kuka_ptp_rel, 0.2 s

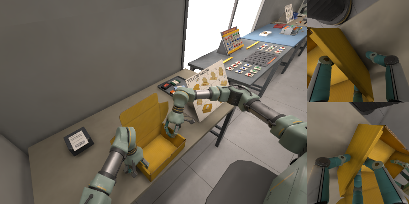R joints 84 33 -84 86 -102 91 115, 533 -86 54, -10 42 -90, 3 91 41, 10, tips 0 -29 144, 5 2 144, -5 3 143. L joints 85 32 -85 90 -126 111 112, 531 157 34, -5 -5 -100, -1 100 -5, 46, tips 0 31 147, 27 -17 147, -27 -16 147. Torso joints 267. Base. Camera 215 281 703, 60 -48 -64, -67 -74 -6

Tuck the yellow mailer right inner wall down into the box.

R: PTP_REL {A1 -1.61, A2 1.33, A3 1.79, A4 0.27, A5 1.70, A6 -1.71, A7 -1.26}
R: GRIP(40.9)
R: SET_thumb({thumb_x 0.0, thumb_y 2.4, thumb_z -1.0})
R: SET_index({index_x -4.4, index_y -2.6, index_z -5.6})
R: SET_middle({middle_x 5.4, middle_y -3.5, middle_z -5.8})
L: PTP_REL {A1 -0.01, A2 -0.02, A3 -0.01, A4 -0.10, A5 0.02, A6 -0.01, A7 -0.07}
L: GRIP(31.1)
